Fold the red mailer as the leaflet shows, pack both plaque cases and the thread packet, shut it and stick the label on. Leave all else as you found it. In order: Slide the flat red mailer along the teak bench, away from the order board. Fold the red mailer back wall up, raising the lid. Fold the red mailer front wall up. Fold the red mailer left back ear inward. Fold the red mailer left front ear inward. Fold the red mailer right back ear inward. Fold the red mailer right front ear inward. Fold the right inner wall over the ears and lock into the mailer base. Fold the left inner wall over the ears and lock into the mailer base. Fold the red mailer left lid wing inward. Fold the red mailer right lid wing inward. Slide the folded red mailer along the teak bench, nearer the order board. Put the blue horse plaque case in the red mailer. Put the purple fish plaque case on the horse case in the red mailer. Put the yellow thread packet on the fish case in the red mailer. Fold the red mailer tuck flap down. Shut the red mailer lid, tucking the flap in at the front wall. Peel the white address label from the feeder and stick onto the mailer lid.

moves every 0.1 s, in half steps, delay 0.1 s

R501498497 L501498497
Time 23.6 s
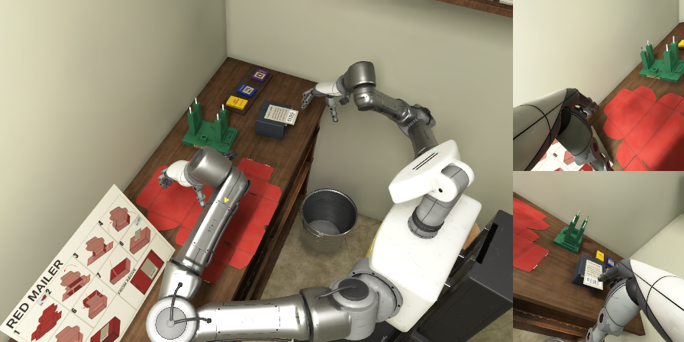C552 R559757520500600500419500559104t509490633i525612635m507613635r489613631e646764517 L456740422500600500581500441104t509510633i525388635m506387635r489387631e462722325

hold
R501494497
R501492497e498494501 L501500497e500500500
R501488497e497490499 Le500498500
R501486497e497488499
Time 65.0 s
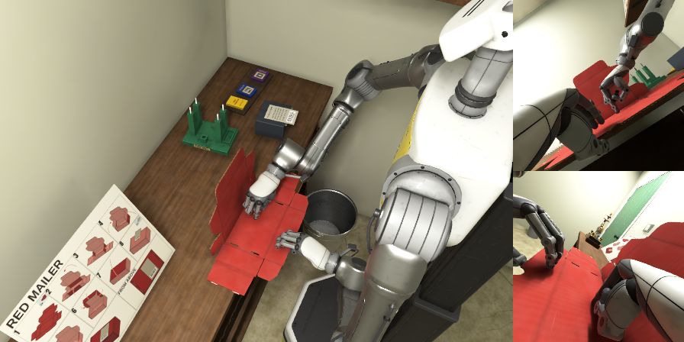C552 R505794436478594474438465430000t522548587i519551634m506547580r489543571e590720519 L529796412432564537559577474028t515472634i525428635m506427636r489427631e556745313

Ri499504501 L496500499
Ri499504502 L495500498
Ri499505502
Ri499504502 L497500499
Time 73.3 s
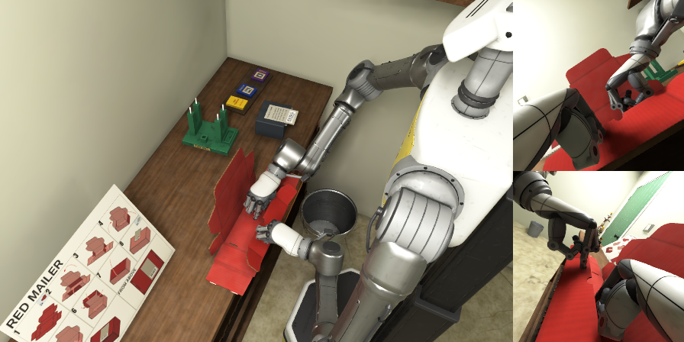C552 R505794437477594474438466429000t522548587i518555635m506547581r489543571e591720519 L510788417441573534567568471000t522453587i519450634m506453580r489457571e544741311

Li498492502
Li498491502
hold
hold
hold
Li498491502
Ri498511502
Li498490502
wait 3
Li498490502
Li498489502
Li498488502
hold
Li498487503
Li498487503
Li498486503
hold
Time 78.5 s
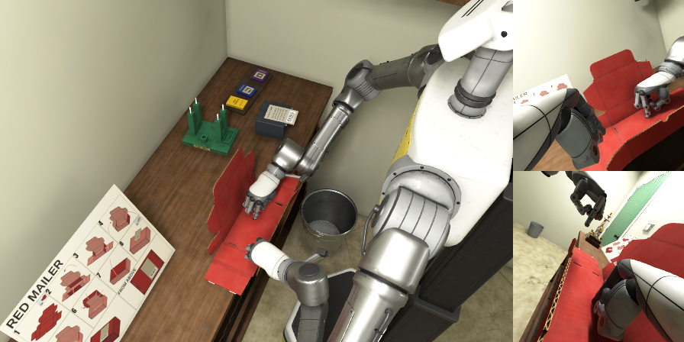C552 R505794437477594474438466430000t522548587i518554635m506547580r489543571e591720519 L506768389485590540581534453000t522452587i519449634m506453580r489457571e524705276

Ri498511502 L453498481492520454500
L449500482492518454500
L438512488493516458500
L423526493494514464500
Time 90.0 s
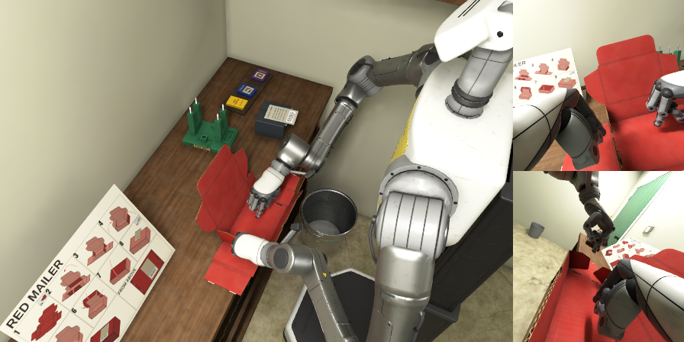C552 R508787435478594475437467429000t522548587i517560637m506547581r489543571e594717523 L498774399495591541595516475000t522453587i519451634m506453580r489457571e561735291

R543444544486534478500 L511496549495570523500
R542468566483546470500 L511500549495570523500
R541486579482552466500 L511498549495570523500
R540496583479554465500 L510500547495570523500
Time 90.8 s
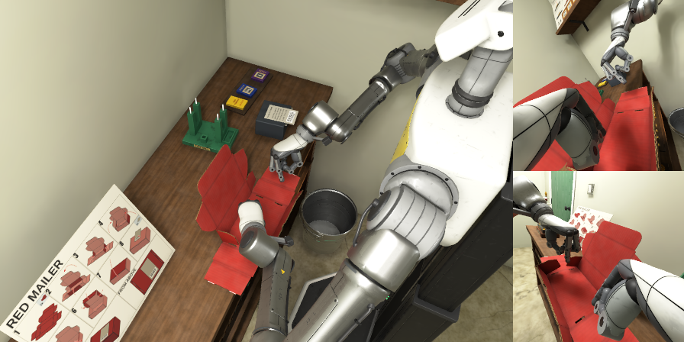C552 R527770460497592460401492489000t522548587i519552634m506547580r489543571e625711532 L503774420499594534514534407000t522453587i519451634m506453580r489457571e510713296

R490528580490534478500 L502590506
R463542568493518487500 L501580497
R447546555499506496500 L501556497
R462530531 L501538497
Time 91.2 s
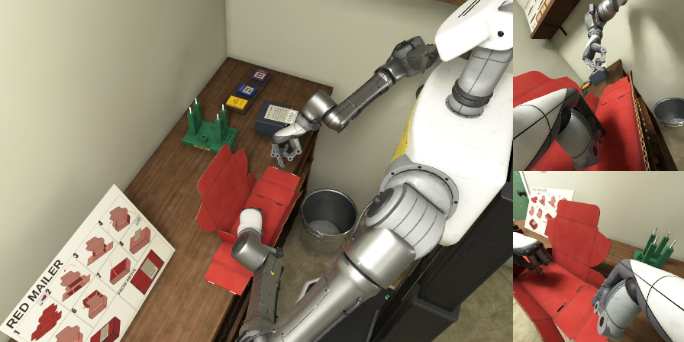C552 R527774475501588452401508514000t522548587i519552634m506547580r489543571e627707534 L504789423500595533499533405000t522453587i519451634m506453580r489457571e508718303

R486510509 L501528497
L502526495i500499500
R502498499
L502526499i500498501
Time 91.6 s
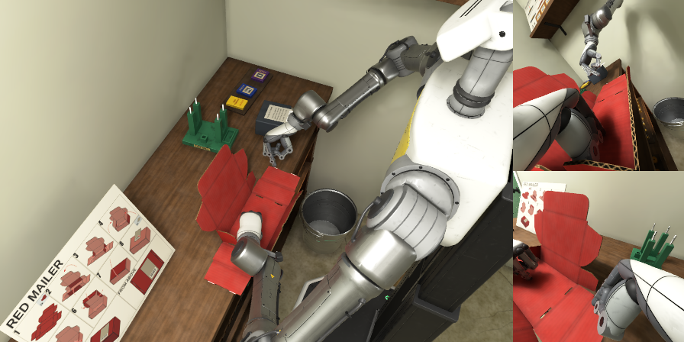C552 R521779480501588452401509515000t522548587i519552634m506547580r489543571e623707534 L503794423500594534499534406000t522453587i519451633m506453580r489457571e510720304

hold
hold
Li499495501
Li499495502
R498500501
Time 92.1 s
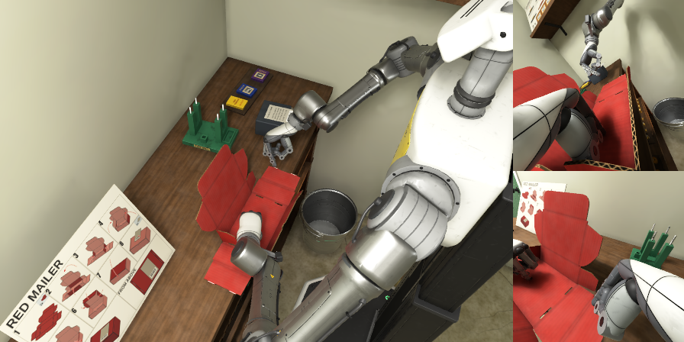C552 R521779480501588452401509515000t522548587i519552634m506547580r489543571e623707534 L503794423500594534499534406000t522453587i519451633m506453580r489457571e509720304

Li499494502
Li499493502
hold
Li499494502
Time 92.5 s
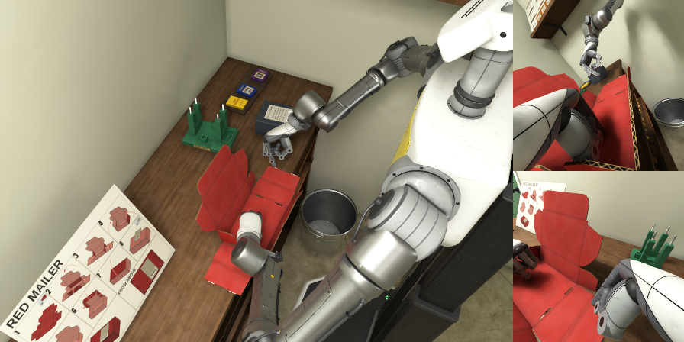C552 R520779480501588452401509515000t522548587i519552634m506547580r489543571e623708534 L503794423501594534499534406000t523452587i519450634m506453580r489457571e509720304

Re489484510 Li499492502
Re471458525
Re459442534
Re456442531 Li499494502
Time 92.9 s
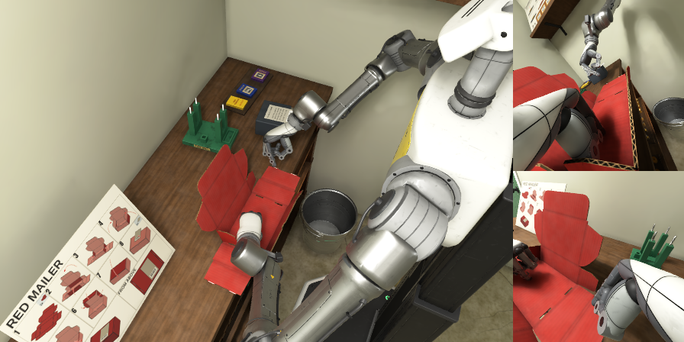C552 R520779480501588453401509515000t522548587i519552634m506547580r489543571e620703536 L503794423500594534499534406000t522453587i519450634m506453580r489457571e509720304

R500498500e456446524
R500498500e456450520
Re455454516 Li498491503
Re458458513
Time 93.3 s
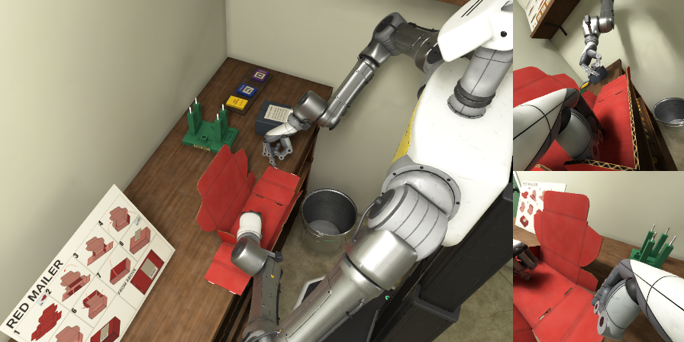C552 R520779480500588453401508515000t522548587i519552634m506547580r489543571e611692542 L503794423500594534499534406000t522453587i519451634m506453580r489457571e509719304

Re459460510 Li498490503
Re460462508 Li498492502
Re462464505
Re467470503
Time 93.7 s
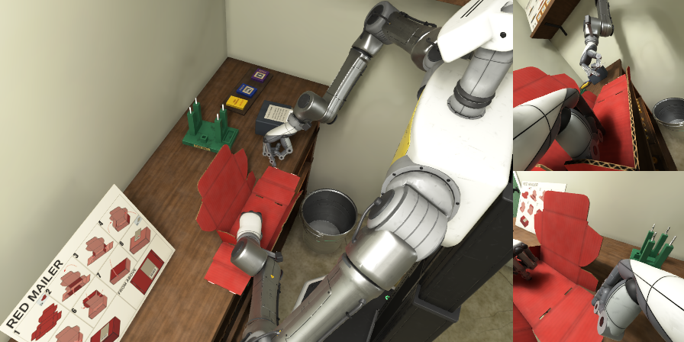C552 R520779480500588453401508515000t522548587i519552634m506547580r489543571e602684544 L503794423501594534499534406000t523452587i519450634m506453580r489457571e509720304

Li498492503
Li498490503
Li498492503
Li498491503
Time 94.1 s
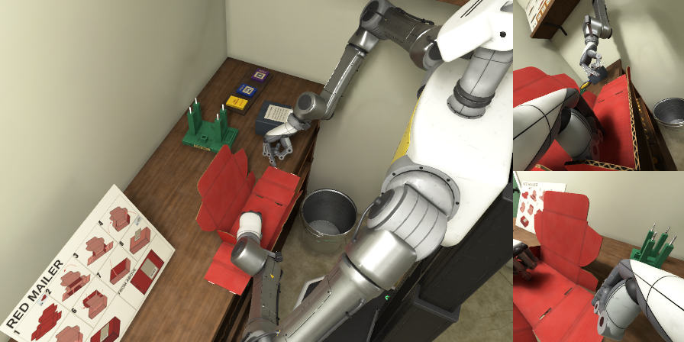C552 R520779480500588453401509515000t522548587i519552634m506547580r489543571e598680544 L503794423501594534499534406000t523452587i519450634m506453580r489457571e509719304

R498500501
R470512511 Li498492502
R433526522 L502528499i498491503
R412534527 Li498490503
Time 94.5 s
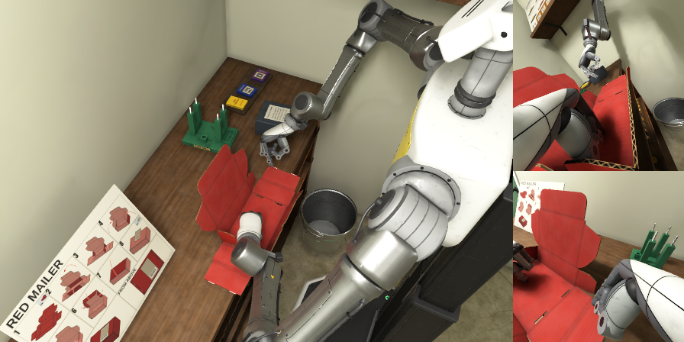C552 R516781482501588452401509515000t522548587i519552634m506547580r489543571e597681544 L504794423500594534499534406000t523452587i519449634m506453580r489457571e509719304

R408534522496500501500 Li498488503
R430532493478502504500 Li498489503
R459530462456506507500 Li498490502
R504518458459510510500 Li498489503
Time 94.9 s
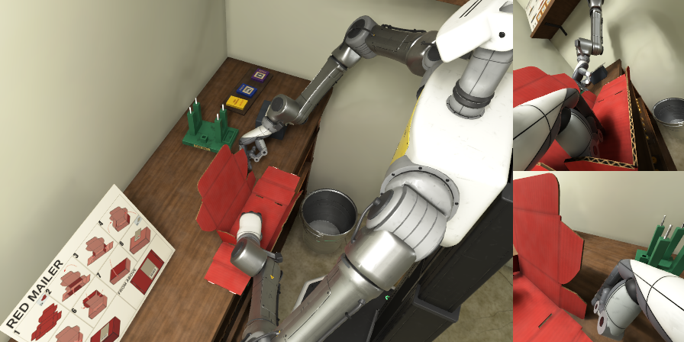C552 R499788482500582442401510514000t522548587i519552634m506547580r489543571e588692537 L504794423501594534499534406000t523452587i519449634m506453580r489457571e509719304

R544504469474516511500
R559492470490524514500
R557486463499532515500i500501500
R546484452506538517500e615574448
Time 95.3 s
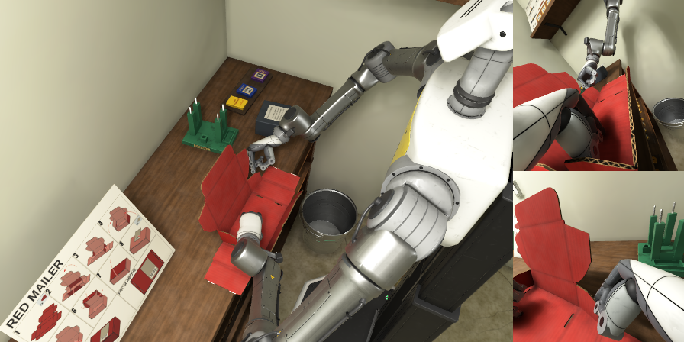C552 R505788475488571431403505523000t522548587i518552635m506547580r489543571e607711531 L504794423501594534499534406000t523452587i519449634m506453580r489457571e510719304

R534486441510542516500i500501500e599582427
R515488435510542516500i499503501e575588405
R500492434512542515500i500497499e551592386
R482498438514544514500i501496499e526592370 Li498489503
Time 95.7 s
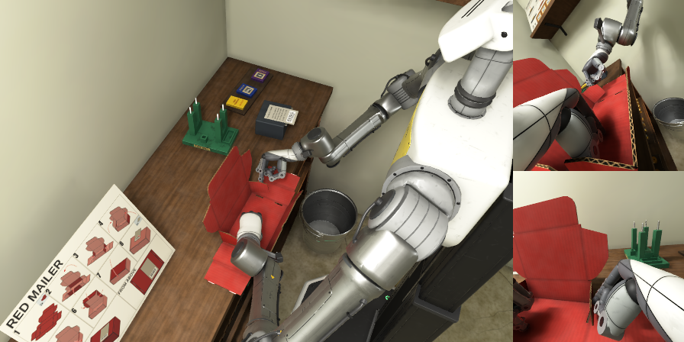C552 R510785462458572445415491552000t522548587i518555635m506547580r489543571e626727517 L504794423500594534499534406000t523452587i519449634m506453580r489457571e509719304

R467506444514546514500i501494498e502584361
R456512459513540512500i500501500
R450516473512532509500i500499500
R463512486508520504500i500501501
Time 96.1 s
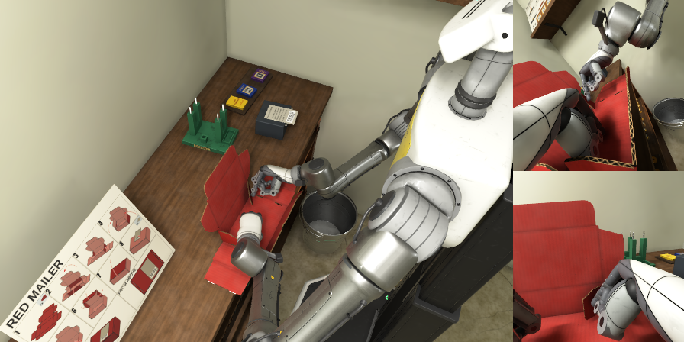C552 R502787453439572468436478573000t522548587i519551634m506547580r489543571e627743491 L504794422500594534499534406000t523452587i518448635m506453580r489457571e509719304

Ri500501500
R499500503501504502500i500499499
hold
R501500502500500500500 Li498490502
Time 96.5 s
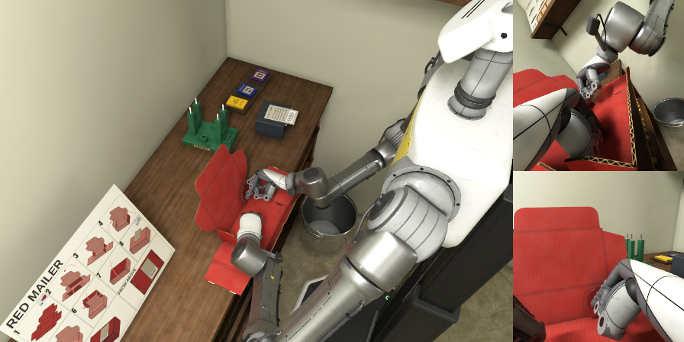C552 R498788452436572474441476577000t522547587i519548633m506547580r489543571e623747482 L504794423501594534499534406000t523452587i519448634m506453580r489457571e509720304

R501500502i500501500
R519494512495488498500 Li498492502
R544486523490476495500i500502500e538468578 Li498491503
R551484535487466492500i499503501 Li499494502
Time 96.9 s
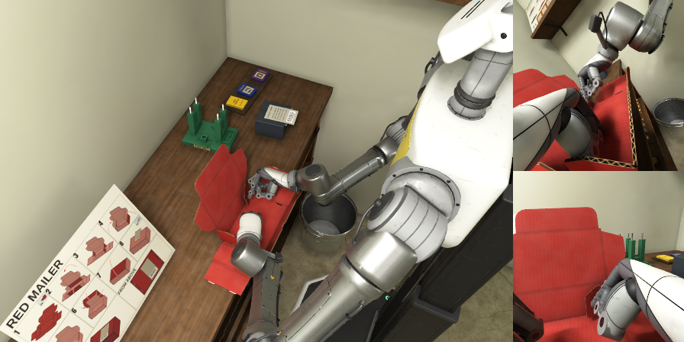C552 R501787453438572468436478574000t522547587i519548633m506547580r489543571e625746485 L504794423501594535499535406000t523452587i518447634m506453580r489457571e509720304

R542488547486460490500i499502501 Li499495502
R530494553485458488500 Li499497501
R515498560487458488500i500502501
R490504556483458483500i500502501 Li500498500
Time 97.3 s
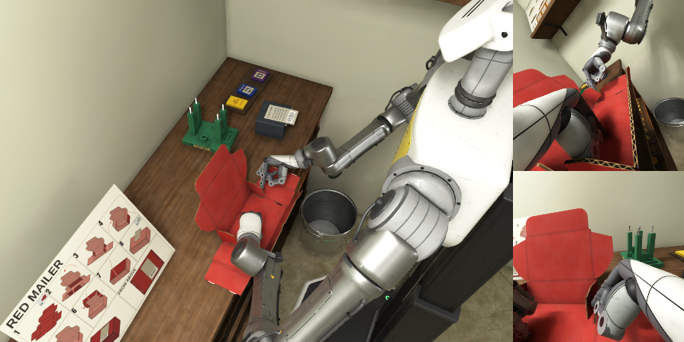C552 R510785461456572446417490554000t522547587i519550634m506547580r489543571e630733508 L504794423500594534499534406000t523452587i519449634m506453580r489457571e509720304

R462506548479460476500
R439510539477458472500 Li499497501
R430514529479456469500
R435506502485468476500 Li500499501
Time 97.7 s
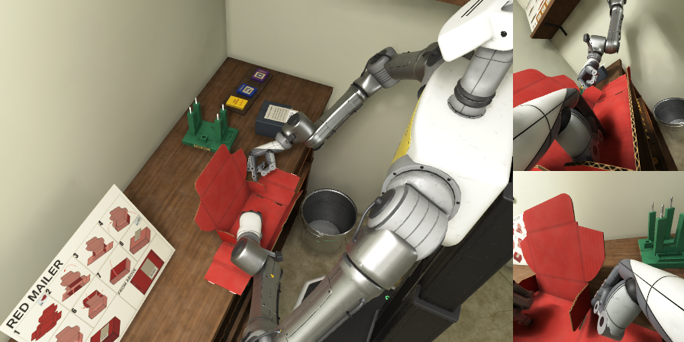C552 R503787469488566426404511526000t522548587i519552635m506547580r489543571e609714528 L503794423500594534499534406000t523452587i519450633m506453580r489457571e509720304

R449498465495486487500 Li500500501
R478494457501496496500 Li500501500
R504490475502498499500 Li500502499
R518490490 Li500500499
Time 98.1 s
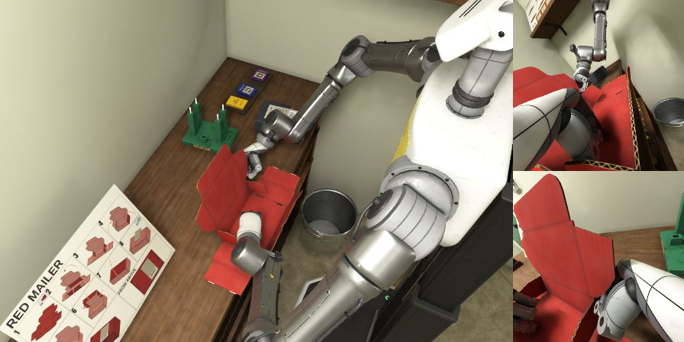C552 R496787463501563422403521515000t522548587i519552635m506547580r489543571e586705529 L503794423501594534499534406000t522453587i519451634m506453580r489457571e509720304

R518492491 Li500501499
R509498507 Li500501499
R499504526i500498499
R502504542 Li500500499
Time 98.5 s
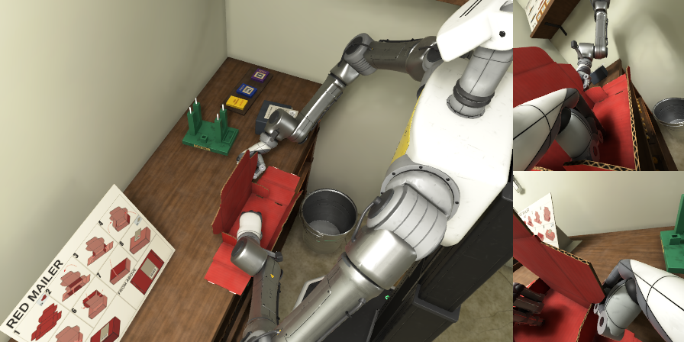C552 R498786464502563422403520515000t522547587i519552635m506547580r489543571e588704531 L503794423500594534499534406000t522453587i519452633m506453580r489457571e510720304

R512502547
R511500532i500499500 Li500499500
R505500513
R501500502i500500501 Li500498501
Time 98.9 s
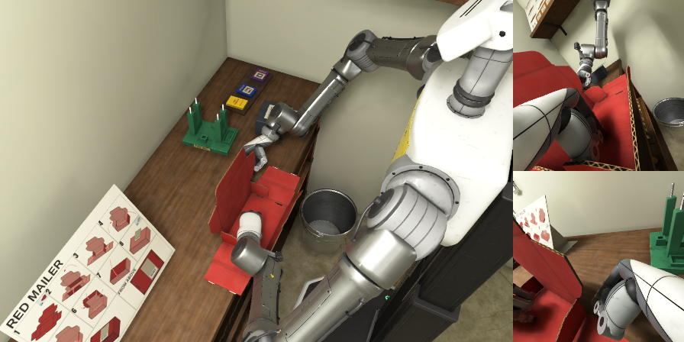C552 R500787471502563422403520514000t522548587i519551634m506547580r489543571e590702533 L503794423500594534499534406000t522453587i519452633m506453580r489457571e510720304

hold
R502498499 Li499497501
R522490520503504501500 Li499495501
R551478541508510506500
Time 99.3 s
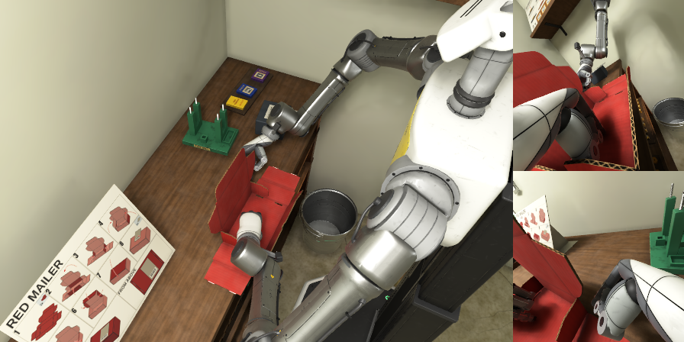C552 R501786472502563423403520515000t522547587i519551634m506547580r489543571e591702533 L503794423501594534499534406000t522453587i519451634m506453580r489457571e510720304

R581482524519520512500 Li499496501
R602496489528530518500e663556487
R612504469533538520500e678580451
R611504465533540522500e676586422
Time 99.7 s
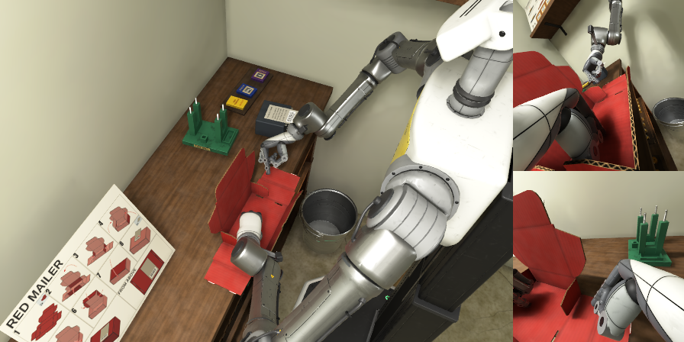C552 R518784475482574436406507534000t522547587i519551634m506547580r489543571e615705536 L503794423500594534499534406000t522453587i519451633m506453580r489457571e510720304

R608504464534540524500e667582398 Li499495502
R607508462534540524500e656572379
R607510460533540522500e642560367 Li499494502
R601510456533538522500e618546367 Li499493502
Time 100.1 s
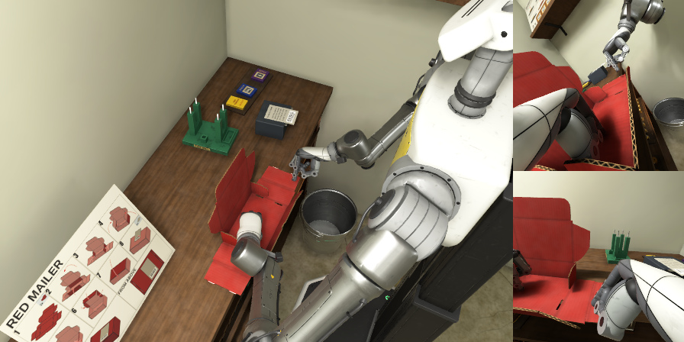C552 R541785469455583466421481558000t522547587i519551634m506547580r489543571e651721516 L504794423500594534499534406000t522453587i519450634m506453580r489457571e509720304

R559514439522526515500 Li498492502
R502520423509512507500
R461512450502502499500 Li498491502
R446496496497498492500 Li499493502
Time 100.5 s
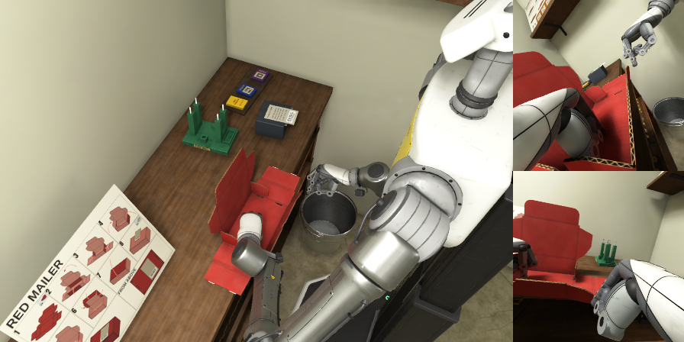C552 R550788458444581485433466566000t522547587i519551634m506547580r489543571e665731492 L504794423500594534499534406000t522453587i519449634m506453580r489457571e509720304

R442482521495498485500e450514522
R439476520493496479500e436512534
R439476502493494475500e422516530
R440476485494494470500i499502501e410520521 Li498492502
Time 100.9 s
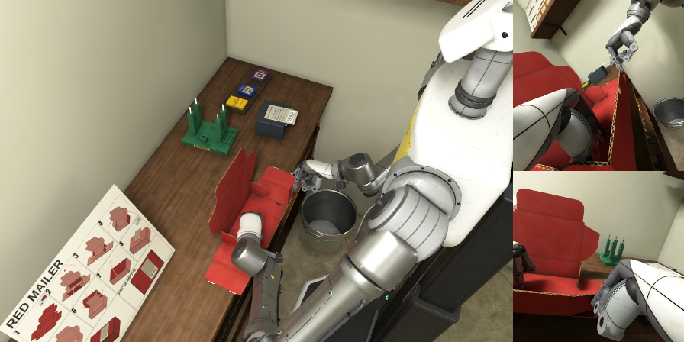C552 R536785459454587481428477565000t522547587i519550634m506547580r489543571e654735495 L504794423500594534499534406000t522453587i519450634m506453580r489457571e509720304

R446482468494494470500e403522509
R453488453496492470500i499503501
R470496445495490468500i500501500
R485504440495490468500
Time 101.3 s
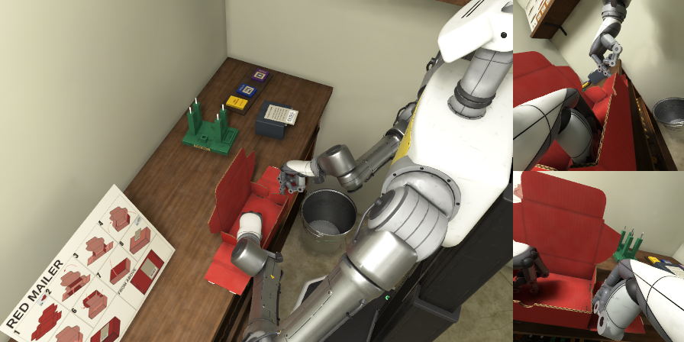C552 R527782451475594475422496562000t522548587i518553635m506547580r489543571e635740497 L504794423500594534499534406000t522453587i519450634m506453580r489457571e509720304

R501512442496490472500e441514478
R515518448498492477500i499503501e463510479
R516514467499496485500 Li498491502
R506506487
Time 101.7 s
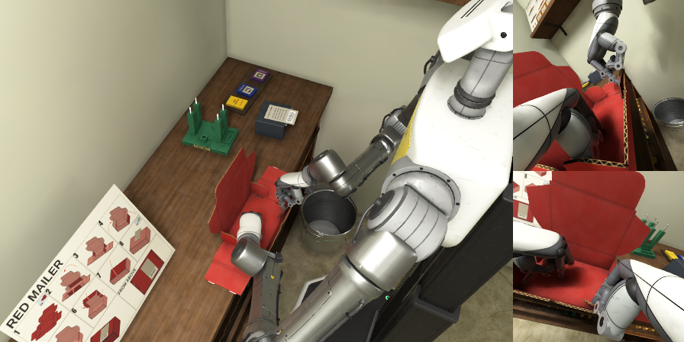C552 R528785439495596471419513557000t522548587i518556636m506547580r489543571e622743492 L504794423501594534499534406000t522453587i519450634m506453580r489457571e509720304

Ri500498499 Li498491502
Li498490502
Ri500497499
Ri501495499
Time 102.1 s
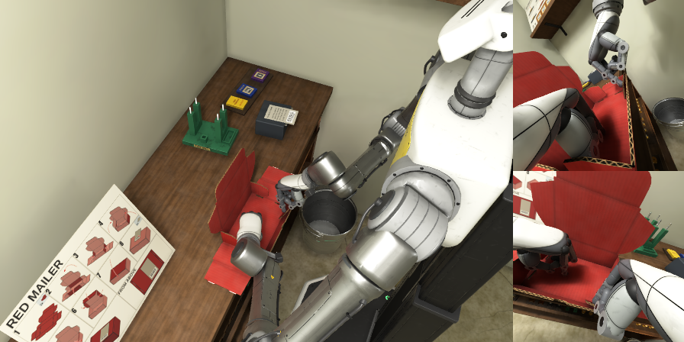C552 R529785438496596471419514556000t522548587i518556635m506547580r489543571e621743491 L504794423501594534499534406000t522453587i519449634m506453580r489457571e510720304

R494492519500502506500i501494499
R485484541501504515500 Li498490502
R490484556502508523500i501495498 Li498489502
R501488561504510528500i501495498 Li498488503
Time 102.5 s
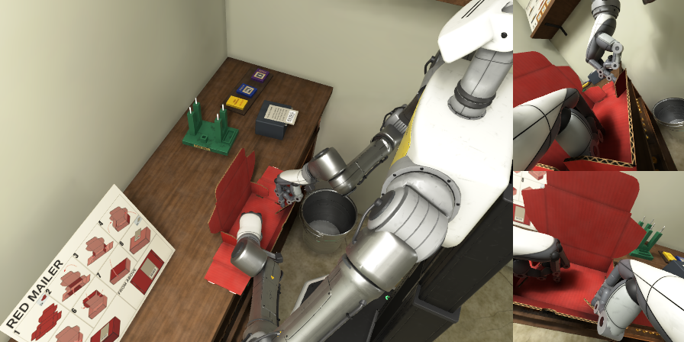C552 R526783443489595472419508558000t522548587i519550634m506547580r489543571e623742493 L504794423501594534499534406000t522453587i519449634m506453580r489457571e510720304

R517494560505510532500i500501500e576482522
R531502557505510532500i499503501e586478516 Li498487503
R544512533510506528500i499504502 Li498486503
R553518505517502524500 Li498486503
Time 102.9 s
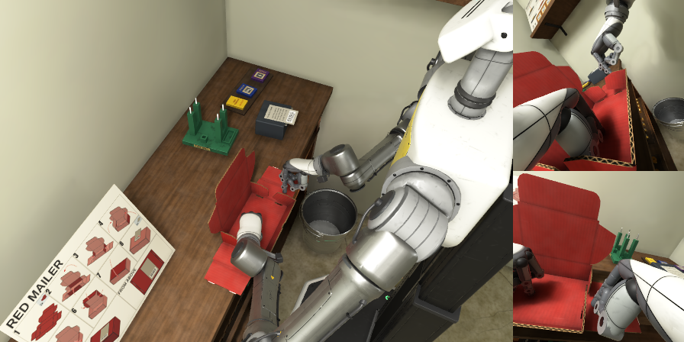C552 R530782456467592478424488564000t522548587i519550634m506547580r489543571e638738498 L504794423501594534499534406000t522453587i519449634m506453580r489457571e509720304

R554524479520500520500 Li498485503
R548528462520500520500e552504454
R522522450512498515500
R492512441505498507500
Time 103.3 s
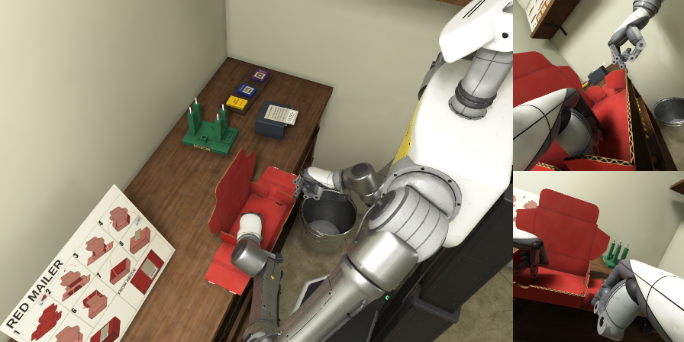C552 R540786450453588491427468560000t522548587i519551634m506547580r489543571e652738490 L504794422500594534499534406000t522452587i518448635m506453580r489457571e509719304

R476500462
R476494492
R478492510
R481492513i500501500
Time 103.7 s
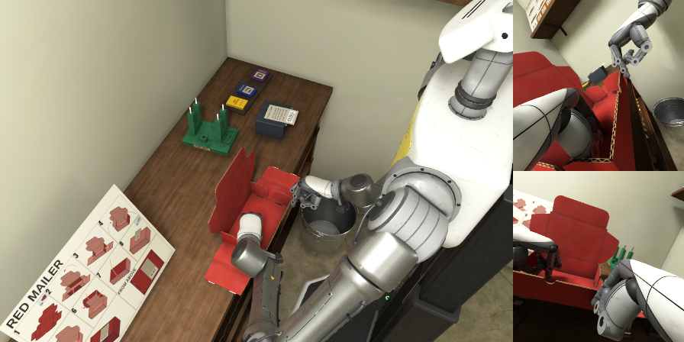C552 R535786444452587492427466559000t522548587i519551634m506547580r489543571e650742483 L504794422500594534499534406000t522452587i519448635m506453580r489457571e510720304

R498496513
R521502518i500501500
R532506529i500499500e527482529 Li497486503
R528506543e525478536
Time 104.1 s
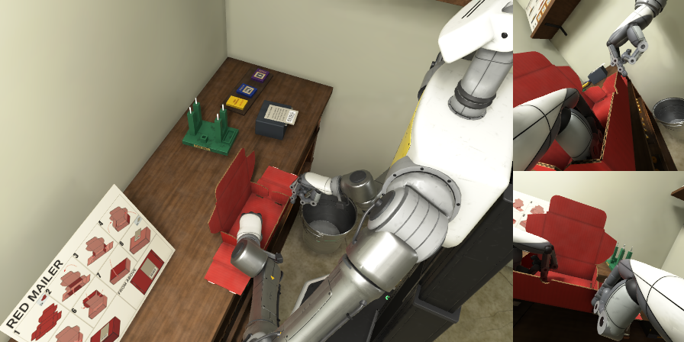C552 R536785446452587491427466560000t522548587i519552634m506547580r489543571e650741484 L504794422501594534499534406000t522452587i519448635m506453580r489457571e510719304

R517502534i500499500e516482526
R505500515i500501500
Li497485503
hold
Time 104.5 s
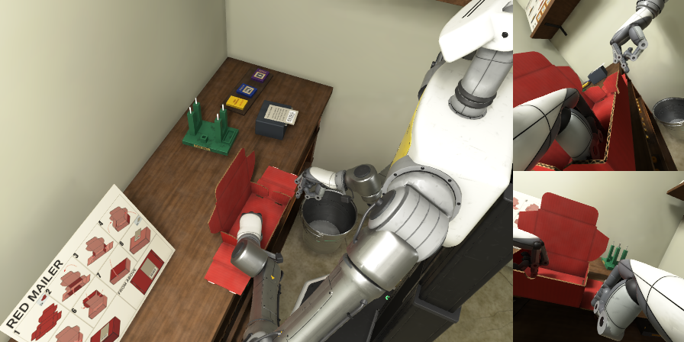C552 R540786452452587491427466560000t522547587i519550634m506547580r489543571e654737490 L504794422500594534499534406000t522452587i518448635m506453580r489457571e510719304

hold
Ri500502501
R499502504
R498504505
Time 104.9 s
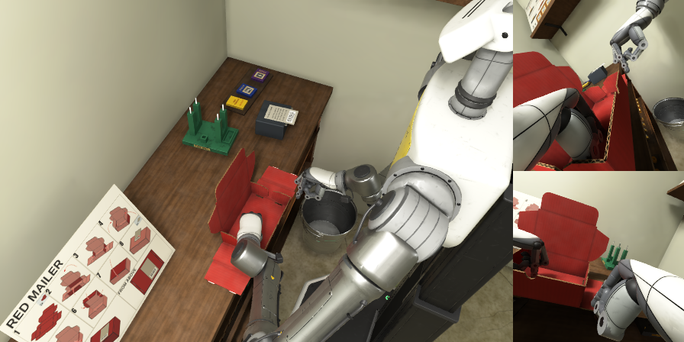C552 R540786452452587491427466560000t522547587i519550634m506547580r489543571e654737490 L504794422500594534499534406000t522452587i518448635m506453580r489457571e510720304

hold
hold
hold
R515480537502492499500
R529462570508480497500
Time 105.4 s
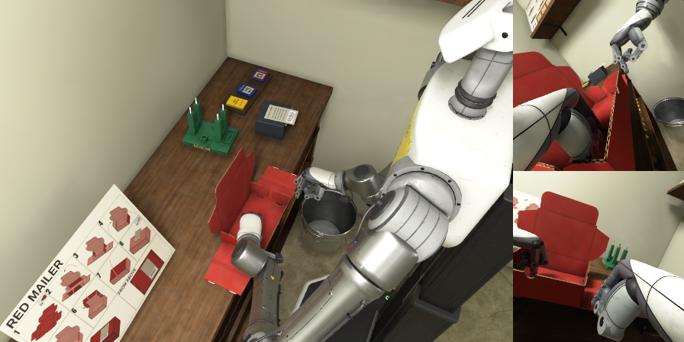C552 R540786452452587491427466560000t522547587i519551634m506547580r489543571e654737490 L504794422500594534499534406000t522452587i518448635m506453580r489457571e510719304

R532468573515462495500e515416620
R525482559521446493500e492406628
R520490550524438489500e480400617
R517494543522440490500e475406598
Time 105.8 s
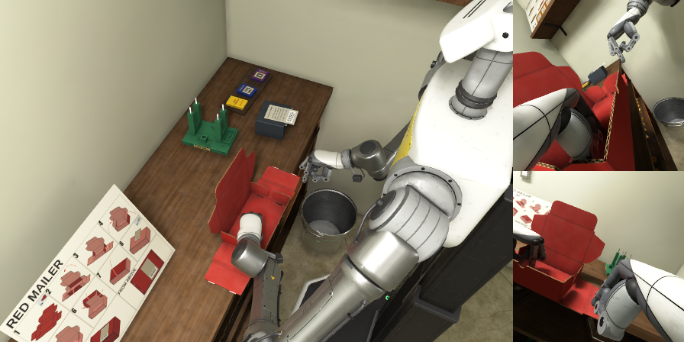C552 R546780466458590489413463534000t522548587i519551634m506547580r489543571e657721513 L504794422500594534499534406000t522452587i518448635m506453580r489457571e510720304

R510496528513462493500
hold
hold
hold
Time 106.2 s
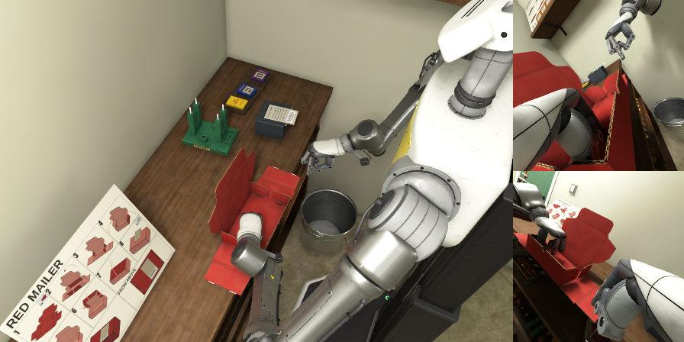C552 R549779471465593488406466505000t522548587i519551634m506547580r489543571e653708526 L504794422500594534499534406000t522452587i518448635m506453580r489457571e509719304

hold
hold
R498502501
R497502499
hold
